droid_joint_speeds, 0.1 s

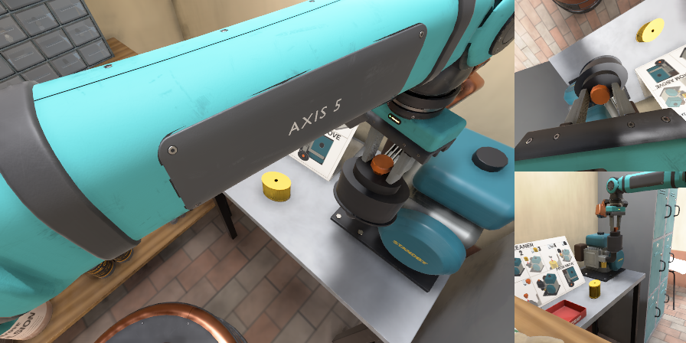R joints 21 2 91 0 88 3, 634 -216 1032, 0 0 -100, 40 91 0, 41. Camera 336 -225 1363, 44 40 -80, 59 -81 -8

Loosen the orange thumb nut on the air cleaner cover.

[-0.01, -0.01, 0.01, -0.05, -0.04, 2.03, 0.63]
